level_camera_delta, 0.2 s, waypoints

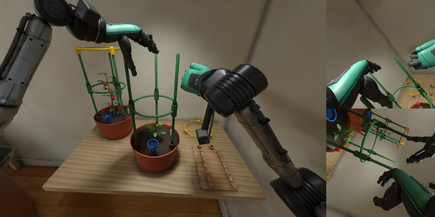R 130 123 376, 57 28 77, -79 -7 61, 38, tips 15 20 124, 24 73 125, 6 73 125, -10 40 66, -21 39 59. L -59 50 411, 41 82 40, -59 57 -58, 95, tips 15 9 124, 21 -101 126, 4 -102 125, -13 -103 122, -28 -101 104. Base. Head -4 19. Camera 573, 1 49 87, 100 -1 0

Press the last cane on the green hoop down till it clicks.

R570610580487508515501t500500500i500500500m500500500r500500500l500500500 L640520490497500503499t500500500i500498500m500500500r500500500l500500500 B500500500 E500500
